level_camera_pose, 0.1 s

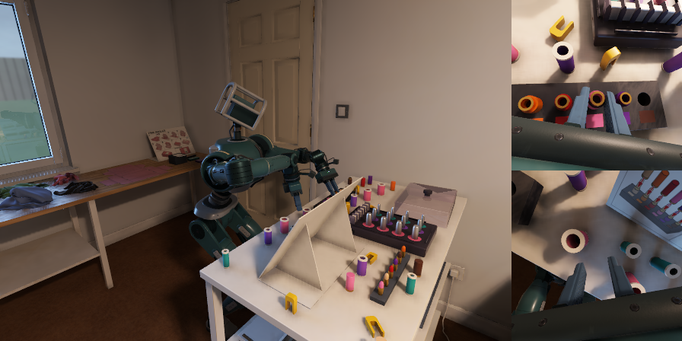R 167 507 1104, 21 98 0, 3 0 -100, 33. L 380 533 1302, 37 77 -52, -82 0 -57, 22. Base. Camera 603, -1 30 96, 100 3 0
R542627526521598500503500400033 L595633576537577448418500443022 B500500500

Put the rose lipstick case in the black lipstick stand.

L595635575537577448418500443013
